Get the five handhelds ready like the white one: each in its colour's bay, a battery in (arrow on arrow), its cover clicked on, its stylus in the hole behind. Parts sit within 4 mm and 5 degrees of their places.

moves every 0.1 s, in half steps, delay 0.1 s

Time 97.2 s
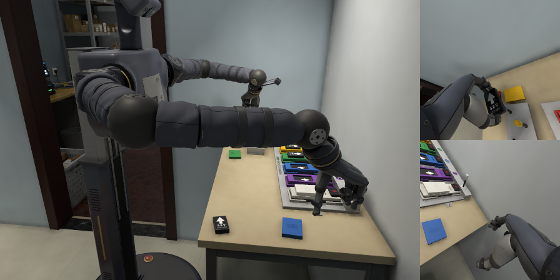C520 R569590391500600500594500533079t515500625i524593626m506594626r490540566l479539560e469535369 L553594601503600503512503401058t515491624i523418625m506418625r490457556l478458551e491543623

L546502372501572496500e551530465
L546500372499574496500e547532464
L544502374499574496500e545526463
L544504374499574494500
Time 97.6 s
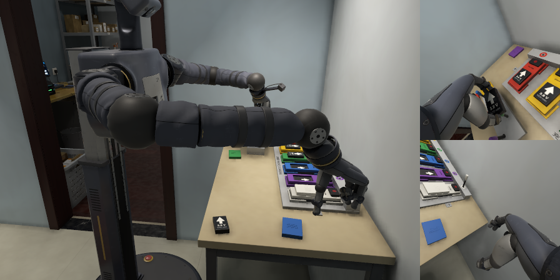C520 R569590391500600500594500533079t515500625i524593626m506594626r490540566l479539560e469535369 L564594569507600501451504413058t515491624i523418625m506418625r490457556l478458551e505552613

L546502374497574495500
L546502376497574497500
L546502376497574497500
L545502376495574497500
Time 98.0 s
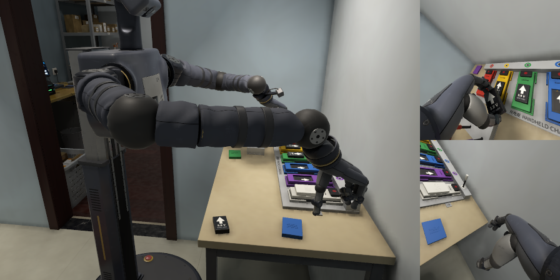C520 R569590391500600500594500533079t515500625i524593626m506594626r490540566l479539560e469535369 L573594545509600496416506447058t515491624i523418625m506418625r490457556l478458551e512555606

L545502380495572497500
L539508396495562497500
L533514416495550497500
L522536445496534499500
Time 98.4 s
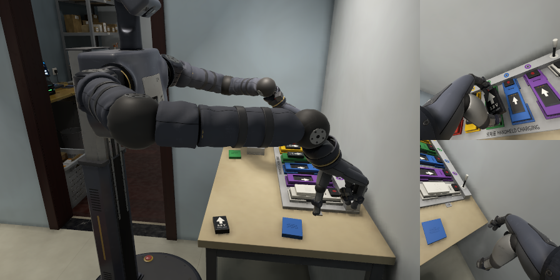C520 R569590391500600500594500533079t515500625i524593626m506594626r490540566l479539560e469535369 L583595518507599490400507497058t515491624i523418625m506418625r490457556l478458551e520559596

L512564472496518499500
L504582493
L500584502
L500564502
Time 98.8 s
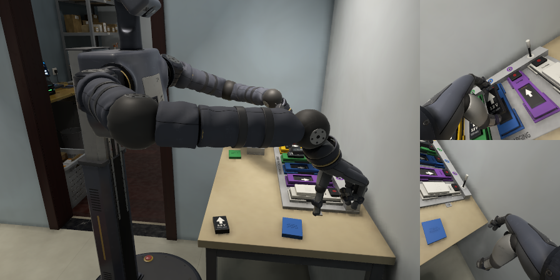C520 R569590391500600500594500533079t515500625i524593626m506594626r490540566l479539560e469535369 L586608510506599487401508514058t515491624i523418625m506418625r490457556l478458551e519566591

L500538502500500500500
L500516502
hold
hold
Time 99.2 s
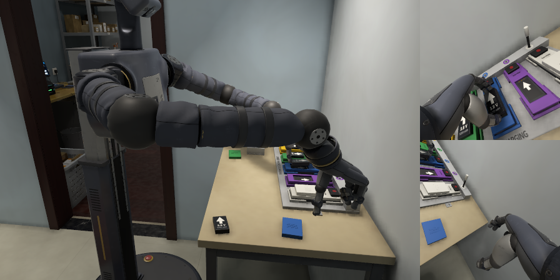C520 R569590391500600500594500533079t515500625i524593626m506594626r490540566l479539560e469535369 L586616510506599487401508514058t515491624i523418625m506418625r490457556l478458551e519568591

L499506502
L501510504501498498500
L501510504
L499508504502500500500
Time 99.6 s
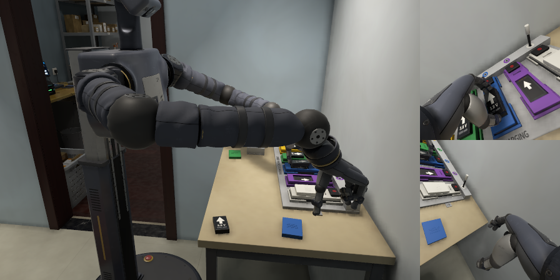C520 R569590391500600500594500533079t515500625i524593626m506594626r490540566l479539560e469535369 L586617511507599488401509513058t515491624i523418625m506418625r490457556l478458551e518568591

L496506507
L494506508502500500500
L495506503509500504500
L500508498516500508500
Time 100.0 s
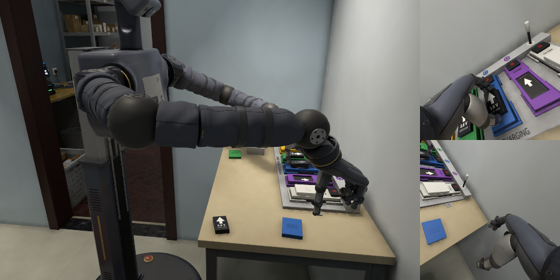C520 R569590391500600500594500533079t515500625i524593626m506594626r490540566l479539560e469535369 L585618512507599490401508514058t515491624i523418625m506418625r490457556l478458551e518569592

L504510493516500508500e522492472
L504508493514500507500
L501504498509500504500
hold
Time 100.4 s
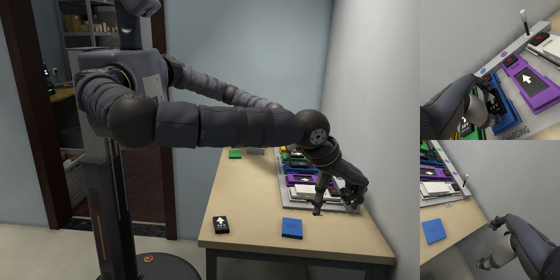C520 R569590391500600500594500533079t515500625i524593626m506594626r490540566l479539560e469535369 L586619511501600501401500514058t515491624i523418625m506418625r490457556l478458551e522567586

L500504500
hold
Lt501472496i500514499m499514497
L500502500t500491500i500505500m500505500
Lt500501500i500499500m500499500
L502500500t500502500i499498500m500498500
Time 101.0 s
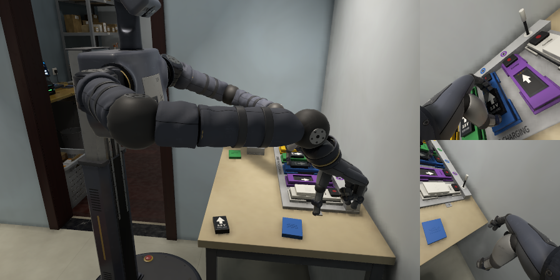C520 R569590391500600500594500533079t515500625i524593626m506594626r490540566l479539560e469535369 L586619511501600502401501514061t515493624i524418625m506418626r490457556l478458551e522567586

L502498500t500502500i500496500m500496500
L500490500t500503500i500496500m500496500
L500478500t500509500i500489500m500489500r500502504l500502504
L500460500t500510500i500489500m500489500r500501504l500501503
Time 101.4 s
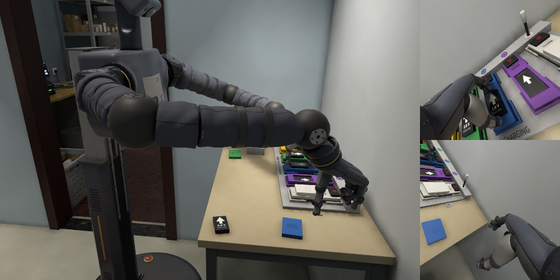C520 R569590391500600500594500533079t515500625i524593626m506594626r490540566l479539560e469535369 L586616511501600501401501514072t515498624i523411626m506411626r490458557l478459552e523566586

L498450500t500506500r500502507l501502505
L500462500498500500500t500501500r500500504l501501503
L500480500r500500503
L500492500499500502500r500500502l500500502
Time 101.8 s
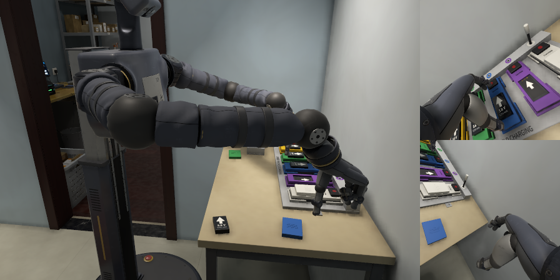C520 R569590391500600500594500533079t515500625i524593626m506594626r490540566l479539560e469535369 L586609511501600501401501514086t515504624i523403625m506403626r490459563l478461556e523564587

Lr500500502
Lr500500502l500500502
hold
Lr500501501l501500501
Lr500501501l501500501
B500500499
B500500489
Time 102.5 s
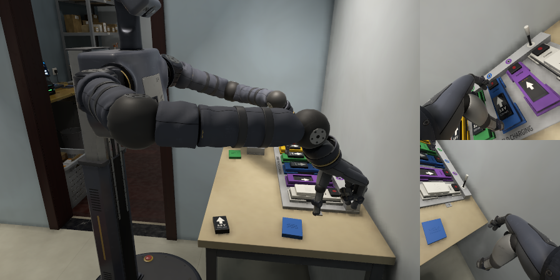C520 R569590391500600500594500533079t515500625i524593626m506594626r490540566l479539560e468535369 L586608511500600500401500514085t515504624i523403625m506403626r490460566l479461559e524563587

B500500472
R497502497 L499502496 B500500455
R496502493 B500500446
B500500446
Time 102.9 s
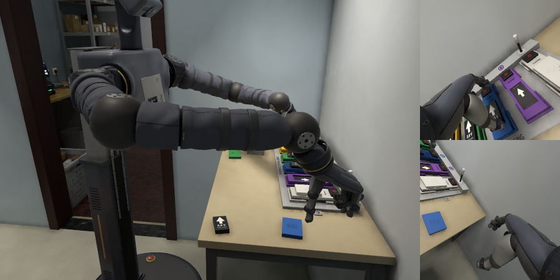C520 R558590377500600499597500524079t515500625i524593626m506594626r490540566l479539560e453535364 L586608496500600500403500524085t515504624i523403625m506403626r490460566l479461559e533563574

B500500456
B500500473
hold
R504502507 L501502506
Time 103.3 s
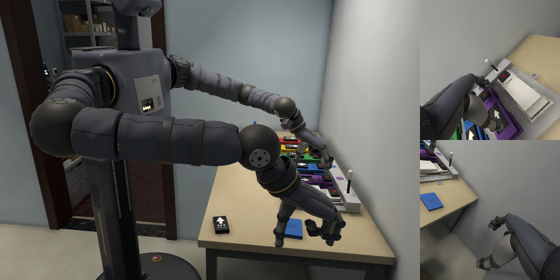C520 R543590362500600500599500512079t515500625i524593626m506594626r490540566l479539560e440535362 L584608477500600501406500534085t515504624i523403625m506403626r490460566l479461559e540563564

hold
hold
hold
L495502497500502500500
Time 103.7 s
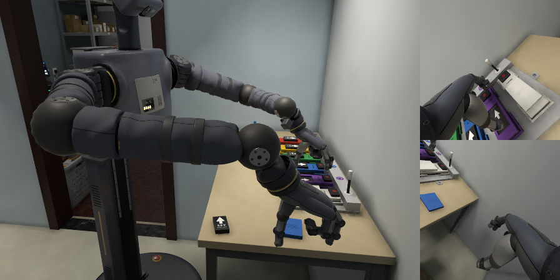C520 R543590364500600500599500513079t515500625i524593626m506594626r490540566l479539560e441535363 L585608478500600500406500534085t515504624i523403625m506403626r490460566l479461559e540563564

L488502493500504500500
L471502482500512500500
L449502469500520500500
L425502452500530500500
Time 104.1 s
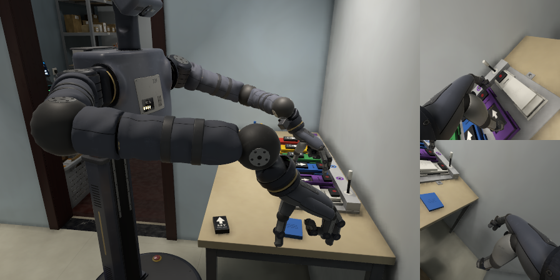C520 R543590364500600500599500513079t515500625i524593626m506594626r490540566l479539560e441535363 L582608476500600500408500538085t515504624i523403625m506403626r490460566l479461559e540564564

L408502440500538500500
L398502434500542500500e505508470
L394502433500542500500e506508464
L394500433500544500500e504512456
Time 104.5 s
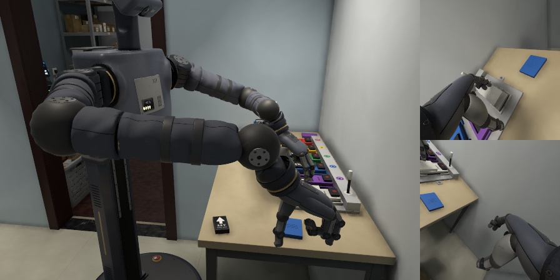C520 R543590363500600500599500513079t515500625i524593626m506594626r490540566l479539560e441535363 L563608463500600501421500561085t515504624i523403625m506403626r490460566l479461559e540566559

L393502431500544502500e504512448
L393502431499544502500e503512442
L393502431498544500500e501510436
L394502433500544500500
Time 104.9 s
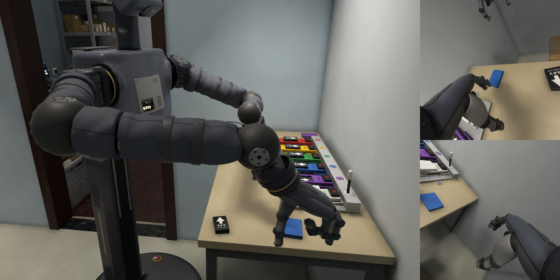C520 R543590363500600500599500513079t515500625i524593626m506594626r490540566l479539560e441535363 L536608446500600500449500586085t515504624i523403625m506403626r490460566l479461559e541569544

L395500432500542500500
L403502439499538502500
L416504448499534502500
L442508462500524500500
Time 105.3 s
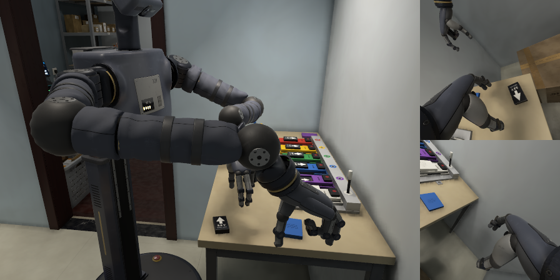C520 R543590363500600500599500513079t515500625i524593626m506594626r490540566l479539560e441535363 L514608432500600500478500598085t515504624i523403625m506403626r490460566l479461559e539571529

L461516476500516500500
L481536488
L495550497498502500500
L500542500
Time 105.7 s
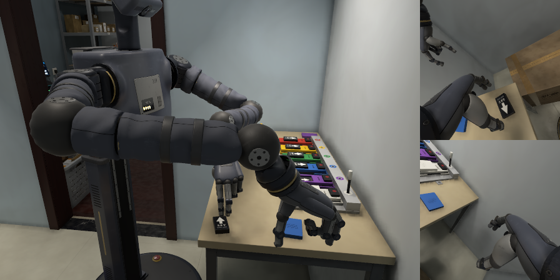C520 R543590363500600500599500513079t515500625i524593626m506594626r490540566l479539560e441535363 L507612427500600501488500599085t515504624i523403625m506403626r490460566l479461559e537573525

L500528502500500500500
L500514500
hold
hold
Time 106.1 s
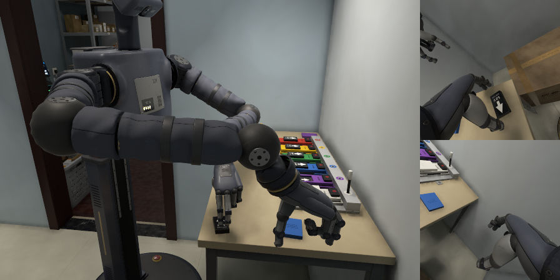C520 R543590363500600500599500513079t515500625i524593626m506594626r490540566l479539560e441535363 L507618427500600500489500599085t515504624i523403625m506403626r490460566l479461559e536576526

hold
L500510500t500495500i500505500m500505500e502496500
L500520498
L501530498t500496500i500505500m500505500
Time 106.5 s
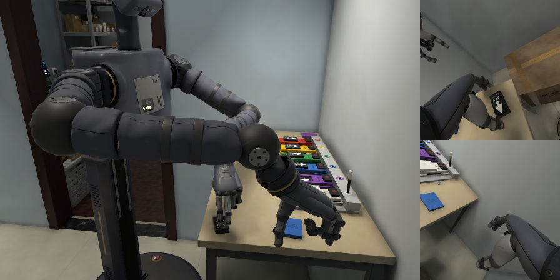C520 R543590363500600500599500513079t515500625i524593626m506594626r490540566l479539560e441535363 L507619427500600500489500599080t515501625i523406625m506406626r490460566l479461559e536576526

L500534498t500496500i500505500m500505500
L498530500t500496500i500505500m500505500
L500524500t500496500i500505500m500505500
L500514500t500496500i500505500m500505500
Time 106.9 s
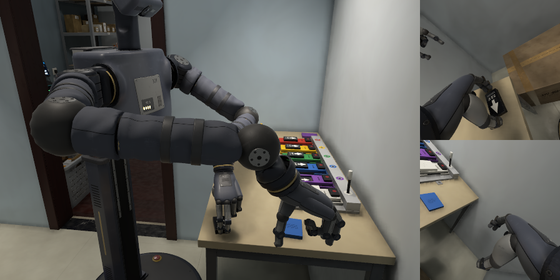C520 R543590363500600500599500513079t515500625i524593626m506594626r490540566l479539560e441535363 L507626427500600500488500599067t515495625i523413625m506413626r490460566l479461559e534579526

Lt500496500i500505500m500505500
Lt500496500i500505500m500505500
Lt500501500i501500500m501500500
Lt500487500i500505500m500505499r500500499l500500499
Lt501473497i499511499m500512497r500500497l500500497
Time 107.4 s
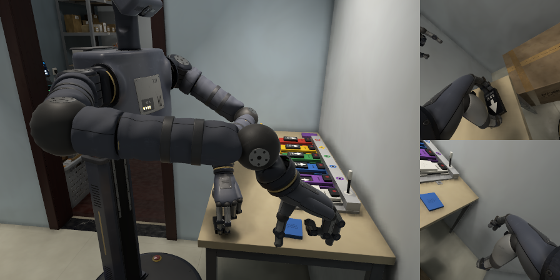C520 R543590363500600500599500513079t515500625i524593626m506594626r490540566l479539560e441535363 L507627427500600500489500599062t515494624i524417625m506417626r490460566l479461559e534579526

Lt502464494i498517498m499517496
Lr500500497l501499497
L500500500t503465492i499519497m500519495r500500497
L500492500r500500497l501499498
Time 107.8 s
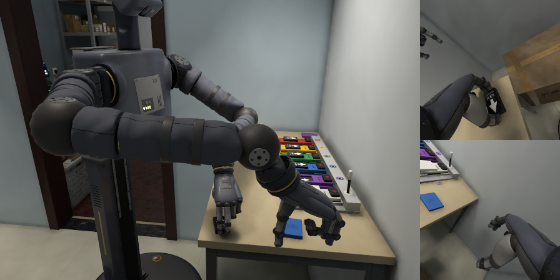C520 R543590363500600500599500513079t515500625i524593626m506594626r490540566l479539560e441535363 L507627427500600500489500599058t515491625i523417625m506417625r490460563l479460556e534579526

L500478500r500500497l500500498
L500454502
L503436505500504500500m499518496r500499497l500500498
L518444514500512500500
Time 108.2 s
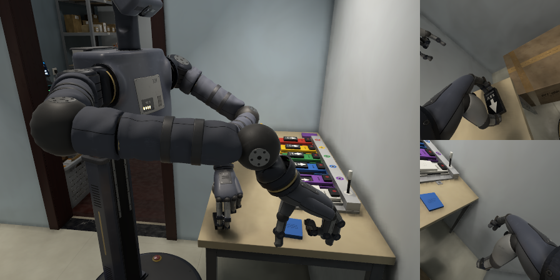C520 R543590363500600500599500513079t515500625i524593626m506594626r490540566l479539560e441535363 L507619427500600500489500599058t515491624i524418625m507418625r490460559l479460554e536575526

L535466527502524500500
L558486546503542497500r500499499l500499499
L579498563503556495500e532444573
L591502571501560496500e526444574
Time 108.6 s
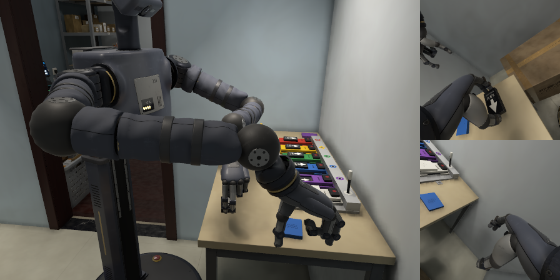C520 R543590363500600500599500513079t515500625i524593626m506594626r490540566l479539560e441535363 L516613435502600502513498599058t515491624i524418625m506418625r490459557l478459552e542565537

L593500572501562496500r499499499l500499499e514460560
L593502572501564496500e507476546
L593502572499568496500
L596500576499570496500
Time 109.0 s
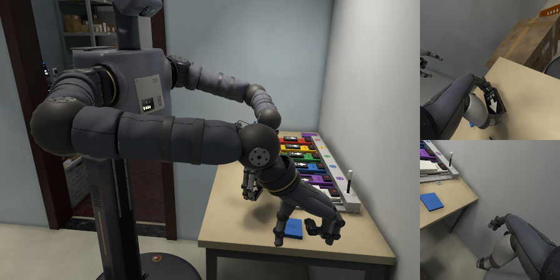C520 R543590363500600500599500513079t515500625i524593626m506594626r490540566l479539560e441535363 L535613449506600500552497586058t515491624i524418625m506418625r490458556l478458551e544560546

L600502581499572496500
L604502584499574494500
L604502584499576494500
L601502581499574494500e510466465
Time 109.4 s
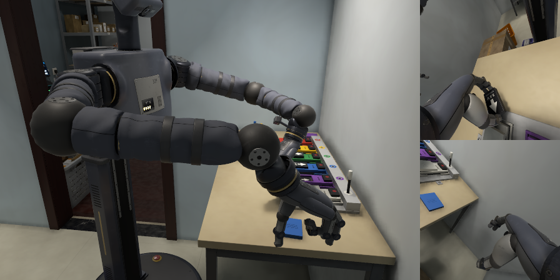C520 R543590363500600500599500513079t515500625i524593626m506594626r490540566l479539560e441535363 L557612466508600495588495547058t515491624i524418625m506418625r490458556l478458551e545558548

L596502576499568494500e510466456
L583502564499558496500e503478454
L559504550500544498500e502488458
L538506530501528498500e499492469
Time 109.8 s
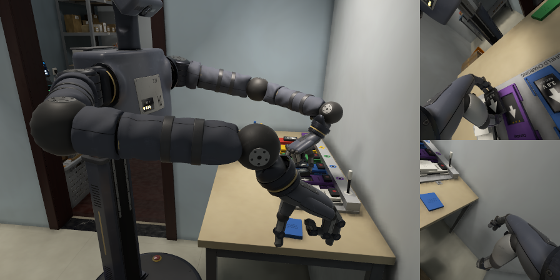C520 R543590363500600500599500513079t515500625i524593626m506594626r490540566l479539560e441535363 L577612482507599487600493500058t515491624i524418625m506418625r490458556l478458551e546552540

L518514514501514498500e501496479
L505516505501506498500e500502490
L500514500
hold
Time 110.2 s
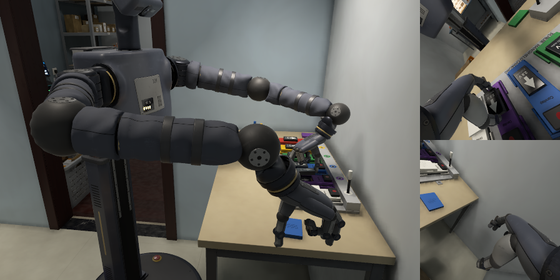C520 R543590363500600500599500513079t515500625i524593626m506594626r490540566l479539560e441535363 L583614486506599486599492486058t515491624i524418625m506418625r490458556l478458551e546552535

L500506500
hold
hold
hold
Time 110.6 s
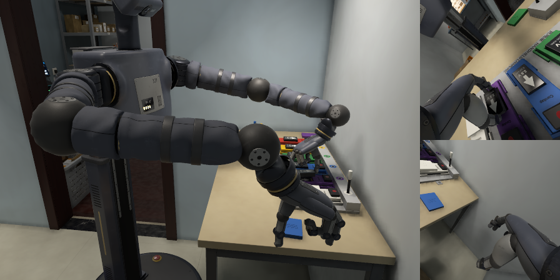C520 R543590363500600500599500513079t515500625i524593626m506594626r490540566l479539560e441535363 L583616486506599487599492486058t515491624i524418625m506418625r489458556l478458551e546552535

L498506499
L495510497498500500500
L495512497
L496510501
L495506505
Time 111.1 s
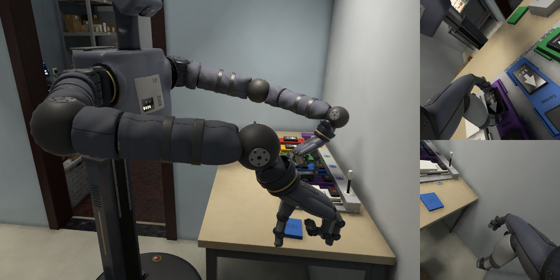C520 R543590363500600500599500513079t515500625i524593626m506594626r490540566l479539560e441535363 L582617486506599486599492486058t515491624i524418625m506418625r490458556l478458551e546553535

L494504508
L497506503507500504500
L501508498516500508500
L504510493518500508500
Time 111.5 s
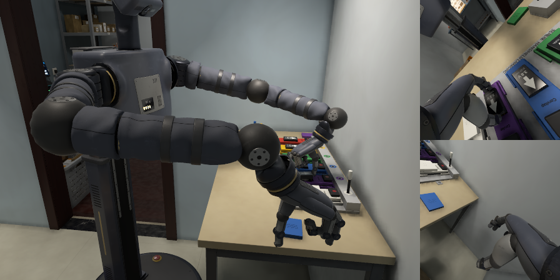C520 R543590364500600500599500513079t515500625i524593626m506594626r490540566l479539560e441535363 L581618487505599488599494486058t515491624i524418625m506418625r489458556l478458551e546554535

L504508493516500506500
hold
hold
L500504500
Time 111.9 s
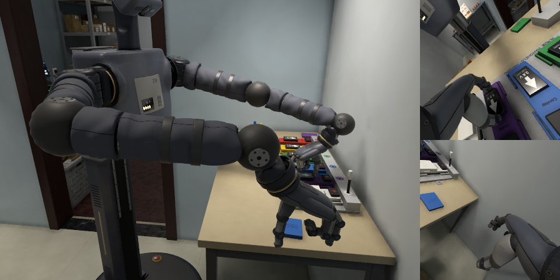C520 R543590363500600500599500513079t515500625i524593626m506594626r490540566l479539560e441535363 L581619486499600499599501486058t516491624i524418625m506418625r490458556l478458551e544554521

hold
Lt502473496i499514498m500513497r500499500
Lt501491500i500505500m500505500
L500502500t500501500i500499500m500499500r500501500
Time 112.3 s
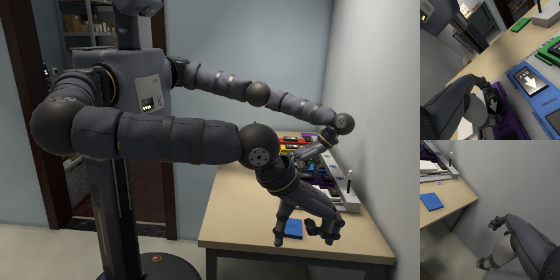C520 R543590363500600500599500513079t515500625i524593626m506594626r490540566l479539560e441535363 L581619486499600499599500486058t516491624i524418625m506418625r490457556l478458551e544554521

L500500500t500502500i500498500m500498500r500501500
L502498500t500502500i500496500m500496500
L502492500t500503500i500496500m500496500
L498484500t500507500i500491500m500491500r500500503l500502503
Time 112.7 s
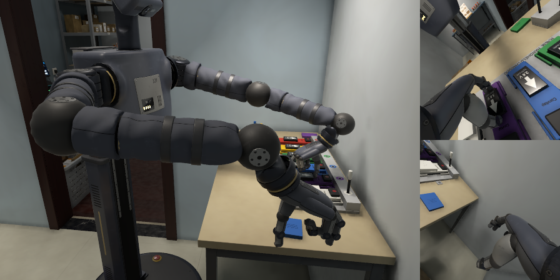C520 R543590363500600500599500513079t515500625i524593626m506594626r490540566l479539560e441535363 L582619486499600498599500486064t516494624i524415625m506415625r490458556l478458551e544554521

L495474505t499505500i500494500m500494500r500501504l501503505
L493470512t499502500r500501507l500501503
L480480529500498500500l501501505
L463494550t500499500r500500504e511498604
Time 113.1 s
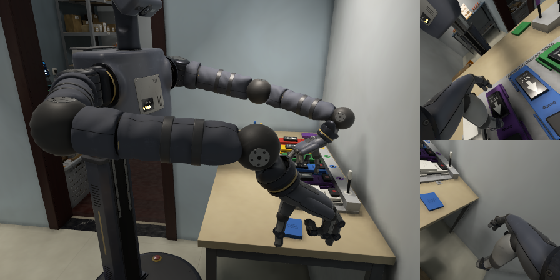C520 R543590363500600500599500513079t515500625i524593626m506594626r490540566l479539560e441535363 L580613487500600498599500486077t515500624i524408625m506408625r490459562l478460555e546552532

L444500575500496502500l501501504e501502631
L431502590500496502500r500500502e488502641
L423502601500496500500l500500501e475498644
L416502606500496502500e462492641
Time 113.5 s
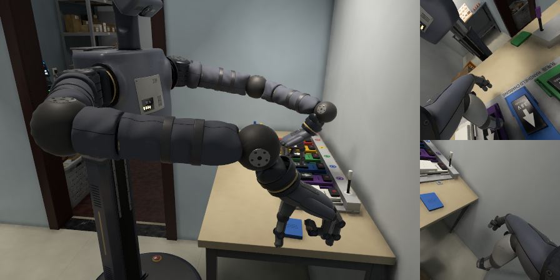C520 R543590363500600500599500513079t515500625i524593626m506594626r490540566l479539560e441535363 L568612504500600499599499488076t515499624i524408625m506408625r490459566l479461560e544551562

L413502611500496502500e450490633
L416502613500496502500e439482625
L415502611500494502500e433474615
L415504611
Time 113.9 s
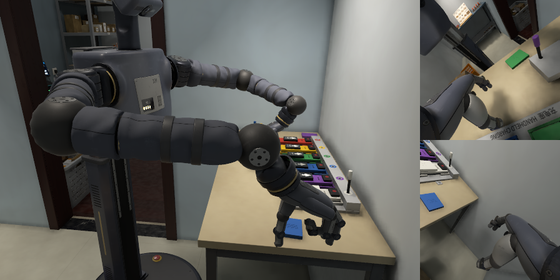C520 R543590363500600500599500513079t515500625i524593626m506594626r490540566l479539560e441535363 L551612525501600499600499491076t515499624i524408625m506408625r490459566l478461560e535549584

L417502608500496502500
L422502603500496502500
L436504583500496502500
L453506561
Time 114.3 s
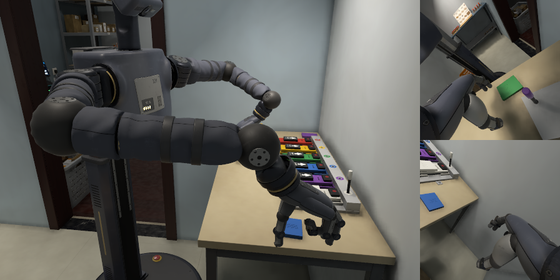C520 R543590363500600500599500513079t515500625i524593626m506594626r490540566l479539560e441535363 L533612549501600499600499494076t515499624i524408625m506408625r490459566l478461560e517541605

L474516537
L490530517
L499532504
L500526500
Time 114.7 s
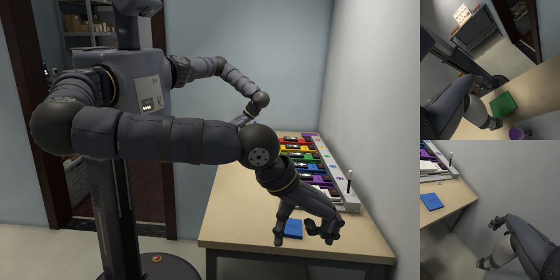C520 R543590363500600500599500513079t515500625i524593626m506594626r490540566l479539560e441535363 L526615558500600500600500495076t515499624i524408625m506408625r490459566l478461560e509538611

L500514500
hold
hold
hold
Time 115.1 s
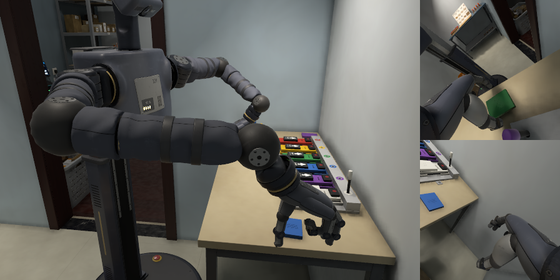C520 R543590363500600500599500513079t515500625i524593626m506594626r490540566l479539560e441535363 L526619558500600500600500495076t515499624i524408625m506408625r490459566l478461560e510539610

L500512498t500495500i500505500m500505500
L498520499
L498530500502498500500t500495500i500505500m500505500
L498534500t500495500i500505500m500505500
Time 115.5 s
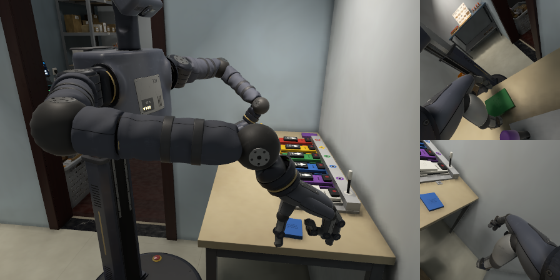C520 R543590363500600500599500513079t515500625i524593626m506594626r490540566l479539560e441535363 L526621558500600500600500495068t515495624i524412625m506412625r490459566l478461560e511539610

L500532498t500495500i500505500m500505500
L500524500t500496500i500505500m500505500
L500512500t500496500i500505500m500505500
Lt500496500i500505500m500505500
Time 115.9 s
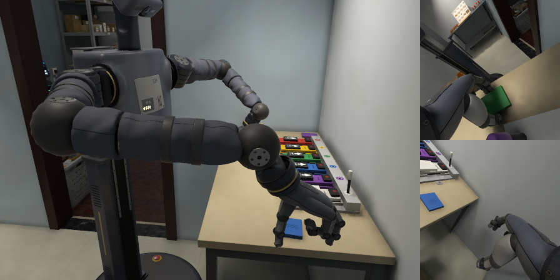C520 R543590363500600500599500513079t515500625i524593626m506594626r490540566l479539560e441535363 L526627558500600501600500496056t515490624i524419625m506419625r490459566l478461560e513541608

Lt500496500i500505500m500505500
L500502500t500501500i500505500m500501500
Lt501483498i499507499m500507498r500500499l500500499
Lt502465492i498514497m500515495r500500497l501500497
Lt504452484i498521495m499521493
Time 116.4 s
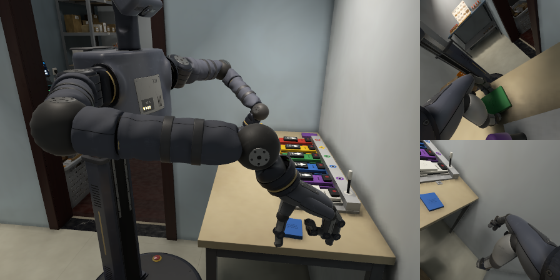C520 R543590363500600500599500513079t515500625i524593626m506594626r490540566l479539560e441535363 L526627558500600501600500496050t515488624i524423625m506423625r490459566l478461559e513541608

Lt504454485i498522495m499521493r500500497l501499497
L500500500t505453484i498525494m499524492r500500497l501499497
L500492500
L500480500t505453483r500500497l500500498
